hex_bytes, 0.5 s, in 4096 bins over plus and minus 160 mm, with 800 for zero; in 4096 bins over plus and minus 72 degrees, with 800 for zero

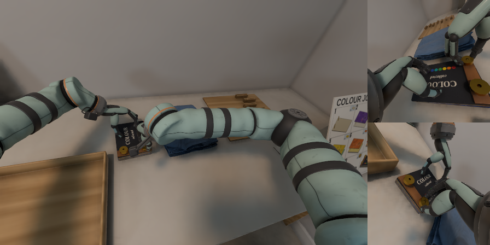R -71 418 330, 0 100 1, -54 -1 84, 15, tips 10 25 104, 18 54 105, 4 51 104. L -142 425 394, 31 93 -20, -64 5 -77, 49, tips 16 -11 104, 18 -73 105, 5 -72 104. Base. Head -24 26. Camera 454, 9 68 73, 99 -13 0

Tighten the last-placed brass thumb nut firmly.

8097FA7F580E80365EB5C7BE71D82B8098AD8217FE85F8097FE8037FF80080080052C800800800800800800800800800800800800800800
